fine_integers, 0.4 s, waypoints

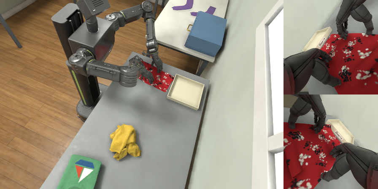R 428 44 818, 1 0 -100, 99 11 1, 59, tips 12 3 105, 18 75 105, 3 75 105, -11 76 103, -23 78 91. L 457 172 819, 2 0 -100, -85 53 -2, 60, tips 12 -3 105, 18 -75 106, 3 -76 105, -11 -76 102, -23 -77 91. Base. Camera 553 -722 1797, -10 53 -84, 94 33 10
42830,4372,81777,20892,23285,120,5928,1224,334,10455,1789,7535,10538,305,7509,10543,-1078,7553,10252,-2309,7757,9080,45738,17199,81891,-15244,27338,-175,6001,1240,-296,10481,1752,-7535,10577,332,-7578,10511,-1079,-7585,10239,-2329,-7703,9102,0,0,0

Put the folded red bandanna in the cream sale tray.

42799,4369,81035,20825,23295,196,5966,1226,381,10452,1784,7513,10536,309,7529,10544,-1074,7573,10251,-2301,7772,9078,45777,17201,81172,-15089,27425,-152,5659,1240,-795,10481,1752,-7435,10577,332,-7378,10511,-1079,-7085,10239,-2333,-7319,9195,70,-74,-1
